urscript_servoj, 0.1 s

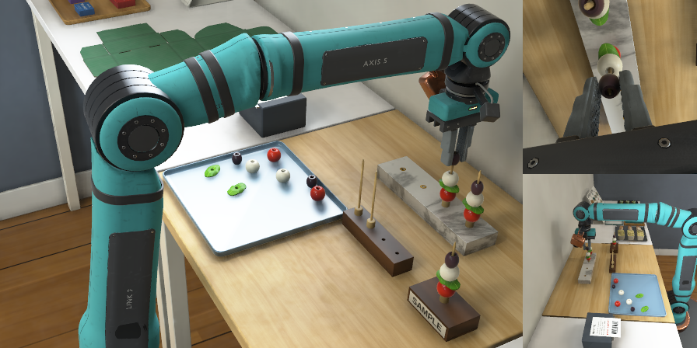R joints 5 2 89 0 88 -95, 681 -56 138, 0 0 -100, -100 0 0, 20. Camera -93 -864 834, 37 74 -57, 90 -44 0
servoj([0.0887, 0.0419, 1.5525, -0.0042, 1.5441, -1.6602])
rq_move(209)

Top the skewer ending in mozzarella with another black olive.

servoj([0.0900, 0.0397, 1.5918, -0.0037, 1.5057, -1.6615])
rq_move(214)
